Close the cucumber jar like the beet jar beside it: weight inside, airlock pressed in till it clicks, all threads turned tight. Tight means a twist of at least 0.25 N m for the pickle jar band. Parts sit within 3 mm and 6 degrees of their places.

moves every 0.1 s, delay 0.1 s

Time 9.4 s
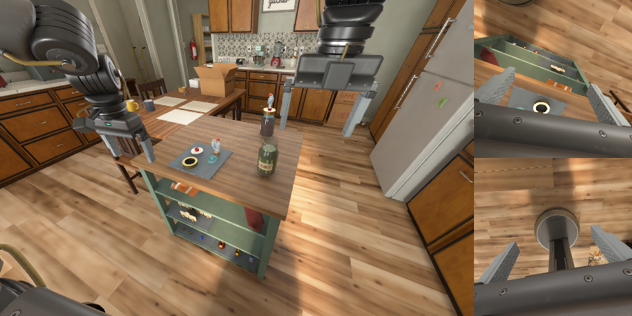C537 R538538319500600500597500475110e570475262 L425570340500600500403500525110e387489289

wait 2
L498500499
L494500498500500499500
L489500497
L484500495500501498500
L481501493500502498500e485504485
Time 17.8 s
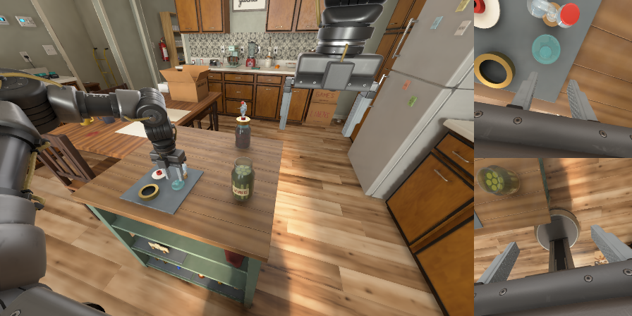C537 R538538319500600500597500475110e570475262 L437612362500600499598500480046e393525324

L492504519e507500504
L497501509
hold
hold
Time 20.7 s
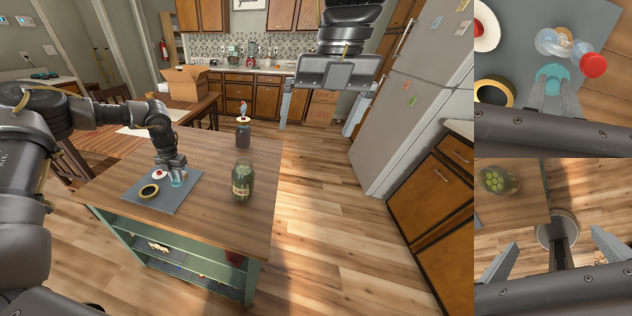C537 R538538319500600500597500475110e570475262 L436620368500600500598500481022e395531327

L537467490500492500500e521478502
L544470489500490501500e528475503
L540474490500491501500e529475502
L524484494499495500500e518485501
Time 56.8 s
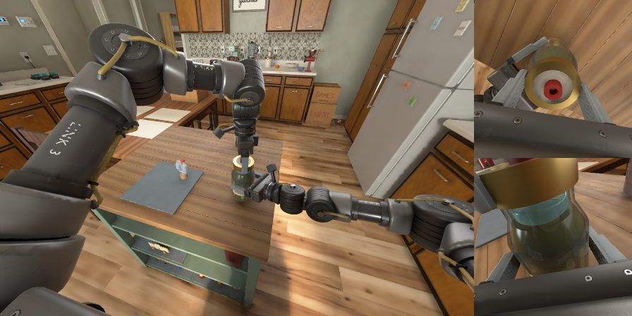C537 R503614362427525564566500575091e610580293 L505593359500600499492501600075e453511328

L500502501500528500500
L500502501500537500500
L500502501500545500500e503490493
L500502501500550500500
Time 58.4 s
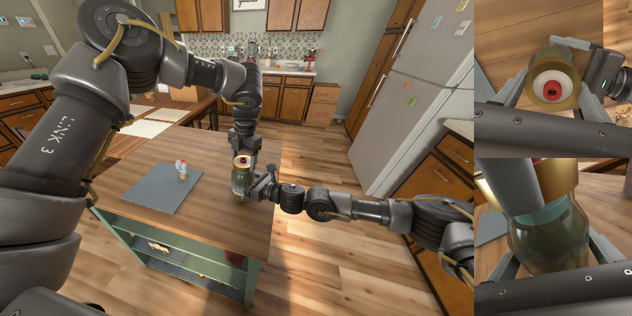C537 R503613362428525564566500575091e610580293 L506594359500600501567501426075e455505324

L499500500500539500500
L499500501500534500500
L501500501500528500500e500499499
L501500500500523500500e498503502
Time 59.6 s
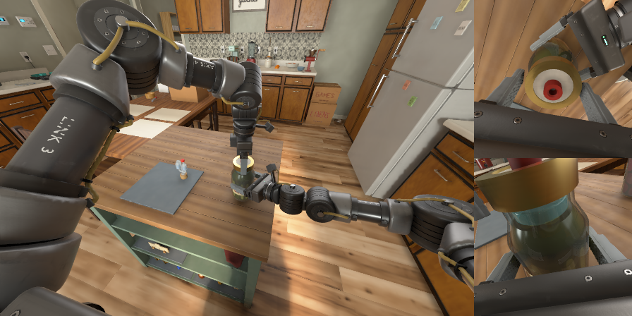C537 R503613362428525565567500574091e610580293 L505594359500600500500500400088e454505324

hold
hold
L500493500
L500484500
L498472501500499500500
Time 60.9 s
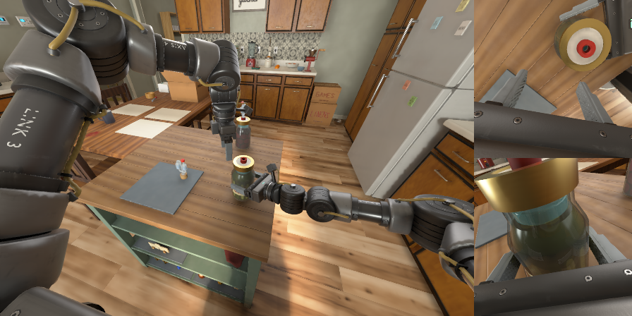C537 R503613362428525564566500575091e610580293 L488584365500600500529500404076e441501323

L463510512499481500500
L463510512500481500500
L464510512500481501500
L464510512500481501500
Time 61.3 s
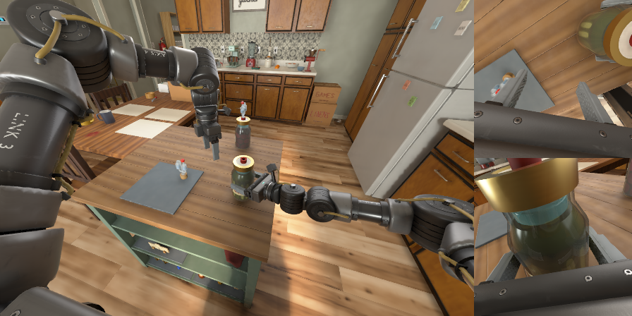C537 R503613362428525564566500575091e610580293 L474588370501600500553500415076e430505325

L463510512500480500500
L463510512500480500500
L463510512500481500500
L464510512500481500500
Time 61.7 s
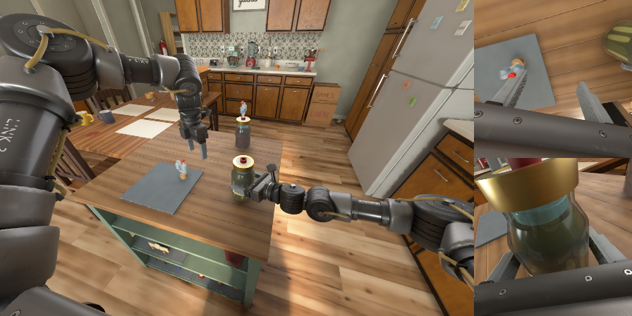C537 R503613362428525564566500575091e610580293 L459592375500600500574500433076e421509327

L464510512500481500500
L465509512500482501500
L468509511500484501500
L476507508501488500500
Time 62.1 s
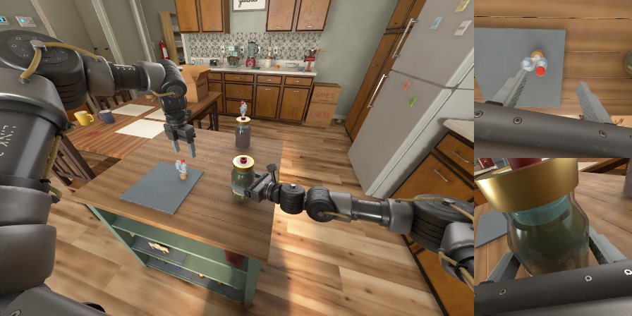C537 R503613362428525564566500575091e610580293 L445596380500600500589500454076e413514327

L484504505501491500500
L493501502e498499499
hold
hold
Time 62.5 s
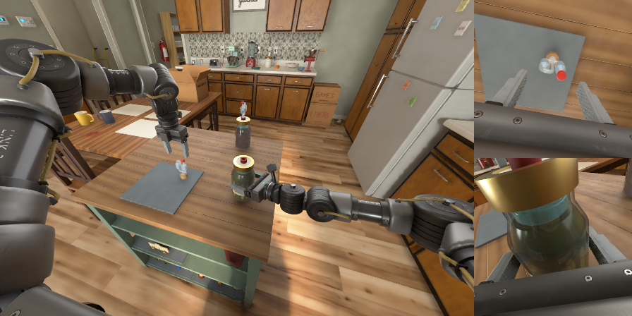C537 R503613362428525564566500575091e610580293 L438598382500600500594500467076e410516327

hold
hold
L500507500
L500515500500499500500
L499527500
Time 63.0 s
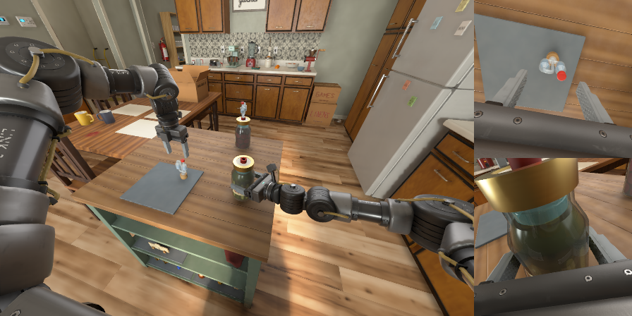C537 R503613362428525564566500575091e610580293 L438599382500600501594500466076e410516327

L499534500500498500500e493525509
L499538499499498500500
L499537500
L500530500500499499500
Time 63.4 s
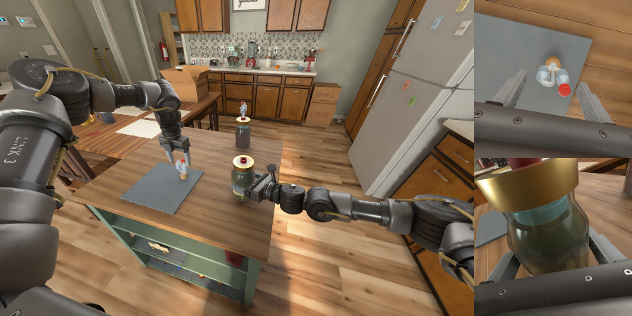C537 R503613362428525564566500575091e610580293 L437611382500600500595500469076e408524330

L500522500
L500516500501499500500e496515503
L500513500e497514503
L500508500e498510502
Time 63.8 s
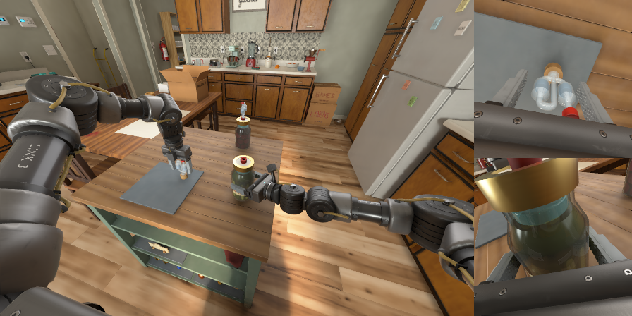C537 R503613362428525564567500575091e610580293 L437621382500600500595500470076e407531332

hold
hold
L500499499500500500460
L500499499500500500460
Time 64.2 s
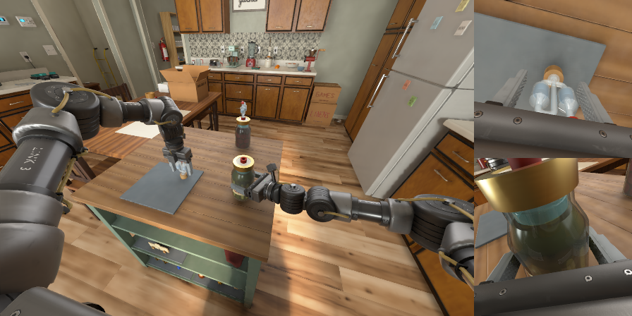C537 R503613362428525564566500575091e610579293 L437623382500600500595500470076e407533333

L500500500500500500460
hold
L500500500500500500460
L500500500500500500490
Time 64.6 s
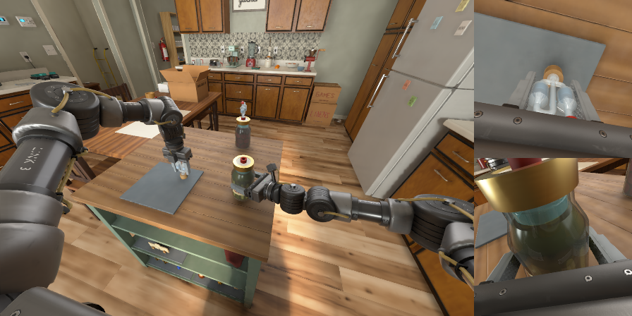C537 R503613362428525564566500575091e610579293 L437623382500600500595500470052e406533333

L500500500500500500490
L500500500500500500490
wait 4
L500493500
L500486500
L501477499
L502473499
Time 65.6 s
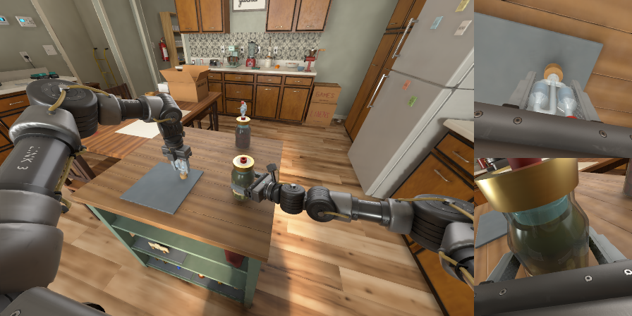C537 R503613362428525564566500575091e610579293 L437620382500600500595500470051e406532332

L506470498
L512469496
L523467492499500500500
L532465489e519474496
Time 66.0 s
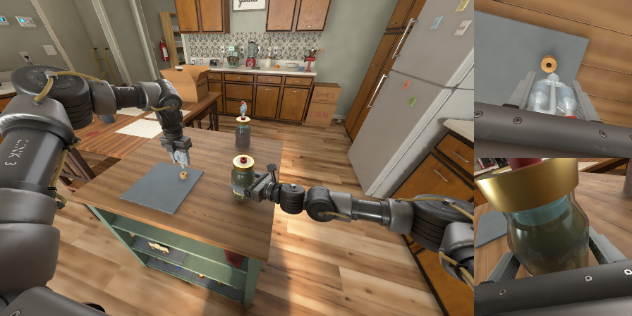C537 R503613362428525564566500575091e610579293 L440608381500600500595500470051e407525331

L538464487e524469494
L540463486e526469493
L541466486e528471492
L542468486e529474492
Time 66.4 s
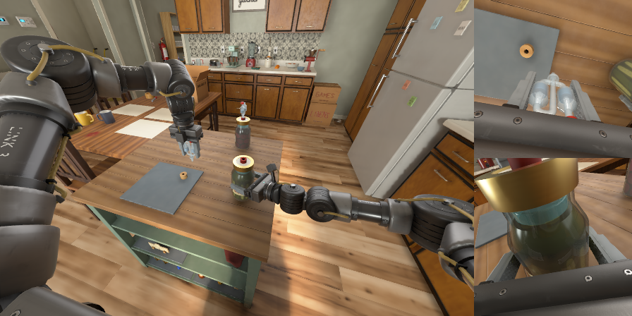C537 R503613362428525564566500575091e610580293 L455594376500600500595500470051e416515329

L545470485e532477493
L546473484e534477491
L547477484e535480491
L548481484e536485492
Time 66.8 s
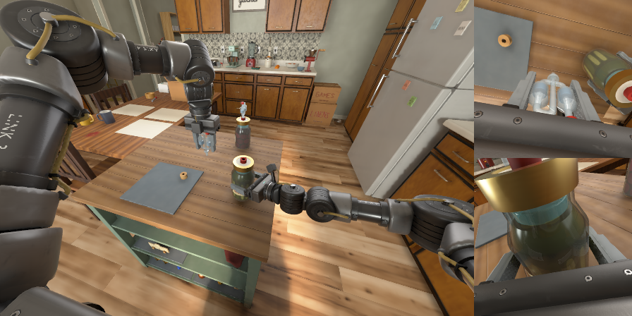C537 R503613362427525564566500575091e610580293 L473583370500600500595500470051e428505325

L550486484
L551488483
L549492483e537494492
L545494484e536493490
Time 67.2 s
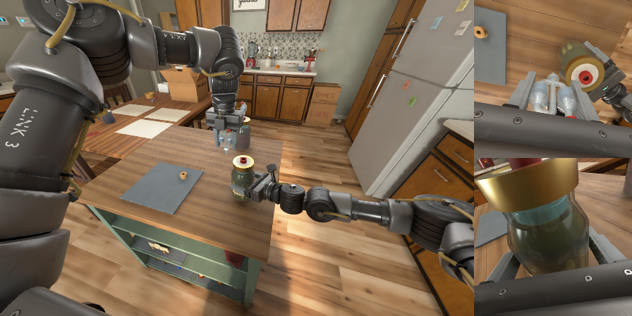C537 R503613362428525564566500575091e610580293 L493577364500600500595500470051e443501323

L534497488e527495492
L522498493
L510499497
hold
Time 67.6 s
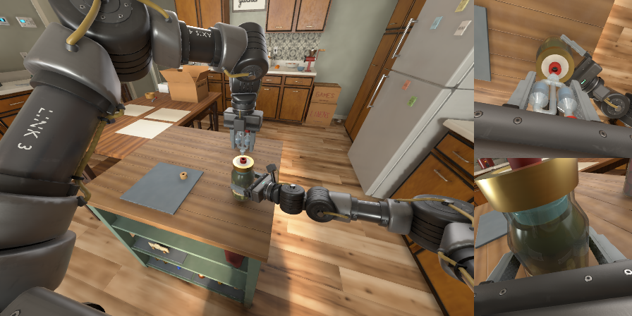C537 R503614362428525564566500575091e610580293 L505576359500600500595500470051e454499320

hold
hold
hold
L500506500
L500511501
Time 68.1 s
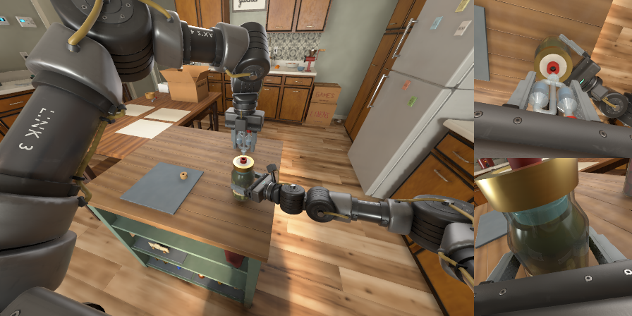C537 R503613362427525564566500575091e610580293 L505576359500600500595500470051e455499320

L500516501
L500517501
L500516500
L500513500
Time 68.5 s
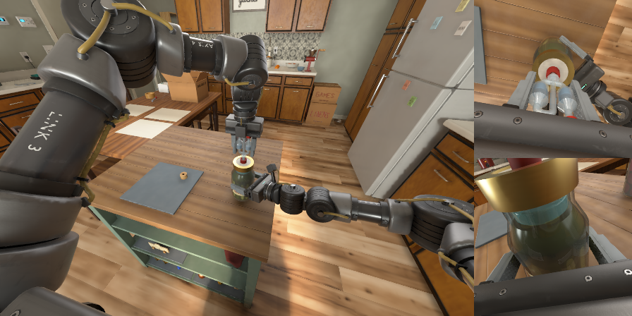C537 R503613362427525564566500575091e610580293 L506582360500600499595500470051e455502322

L500510500
L500511500
L500514500500500500500
L500516500
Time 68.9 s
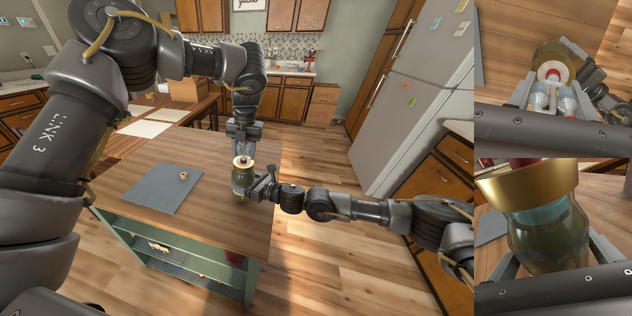C537 R503614362428525564566500575091e610580294 L506584360500600500595500470052e454503324

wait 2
L500512501
L500507500
L500502500
L500498500
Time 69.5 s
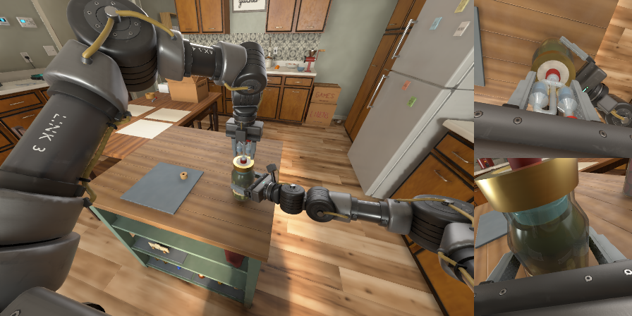C537 R503613362428525564567500575091e610580294 L506584360500600501595500470051e454503324

L500497500
hold
hold
R500500500500500500519 L500497500500500500525
hold
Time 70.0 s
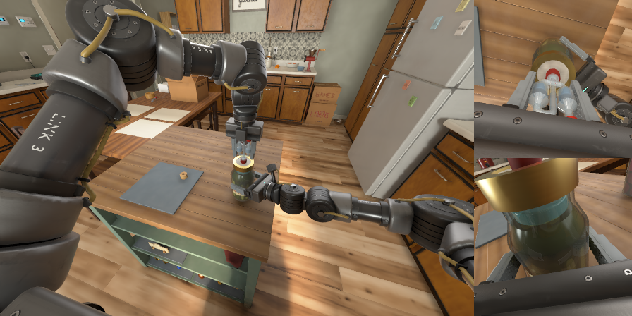C537 R503613362428525564566500575091e610580293 L506584359500600500595500470051e454503323

hold
hold
R502499498 L499497500
R507497494 L499489500
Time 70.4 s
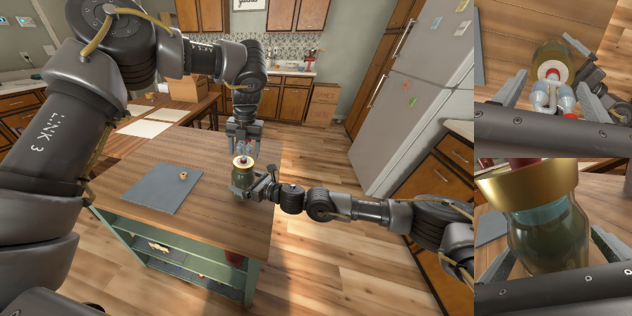C537 R503614362428525564566500575110e610580293 L506583360500600500595500470076e454503323

R515494487 L500475500
R522492480 L501460499
R527491476e530491482 L499450498
R528490475e529490481 L493446497
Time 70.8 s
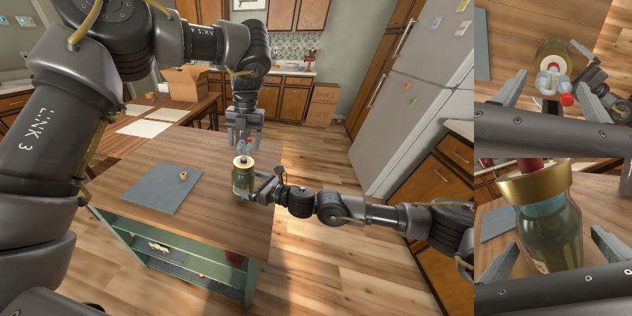C537 R509611356428525564567500575110e616579290 L506572360500600500595500470076e456498319

R528490475e530490478 L482451494e499469470
R527491475e529492476 L468461491e481470474
R525492477 L464473490e472477481
R518493483 L471484492
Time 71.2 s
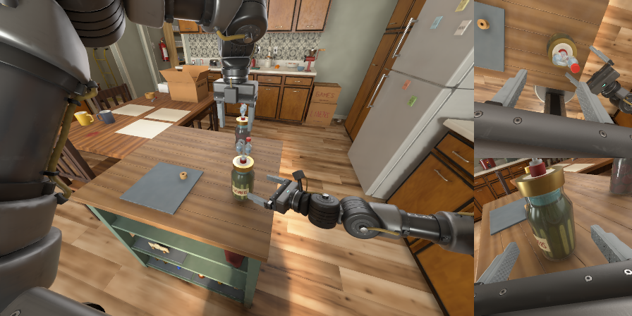C537 R520607346428525565567500575110e627575281 L497554357500600500595500470076e454487309

R511496490 L483492496
L494497499
hold
hold
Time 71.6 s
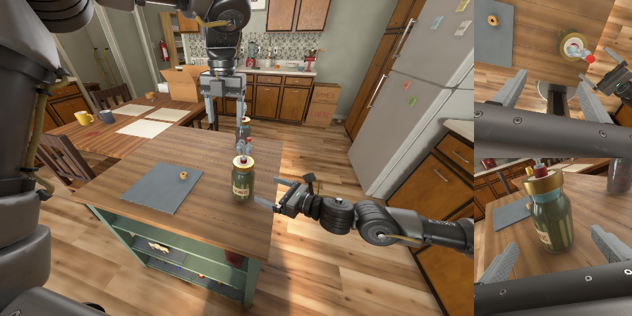C537 R525606342428525564567500575110e633573276 L491551355500600500595500470076e447483306

hold
hold
hold
hold
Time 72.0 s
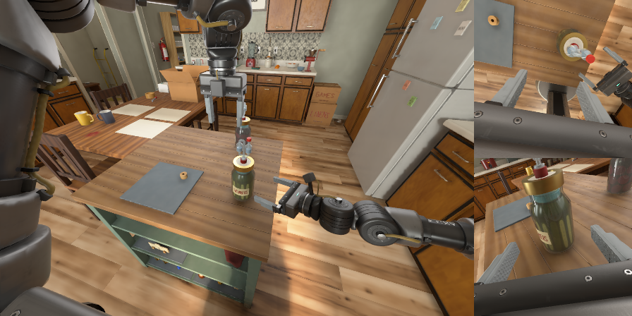C537 R525606342428525564566500575110e633573276 L491551356500600500595500470076e448483306

hold
hold
hold
hold
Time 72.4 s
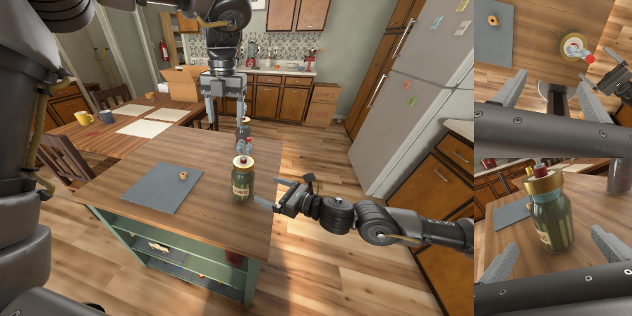C537 R525606342428525564566500575110e633573276 L491551356500600500595500470076e448483306

hold
hold
hold
hold
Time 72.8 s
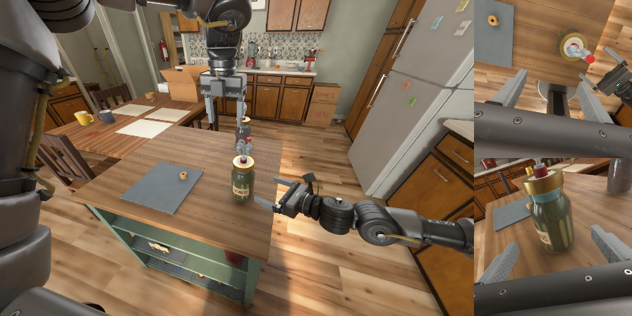C537 R525606342428525564566500575110e633573276 L491551356500600500595500470076e448483306

done
